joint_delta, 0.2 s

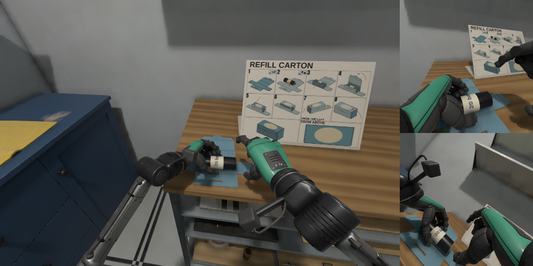R joints 21 41 -34 140 -7 -52 45, 498 -66 105, 64 23 -74, 69 26 67, 52, tips 15 1 124, 15 92 125, 6 44 74, -10 40 66, -21 39 60. L joints 21 15 -21 114 30 -51 36, 551 5 29, 19 -69 -70, -96 1 -27, 56, tips 15 -11 124, 21 -82 126, 4 -82 125, -13 -83 122, -28 -85 109. Torso joints 188. Base. Camera 178 10 427, 79 9 -61, 10 -99 -2

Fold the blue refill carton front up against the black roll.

R500497500501496494501499t500500500i500500500m500500500r500500500l500500500 L509510514530511466512518t500509500i500490500m500490500r500490500l500495500 B500500500
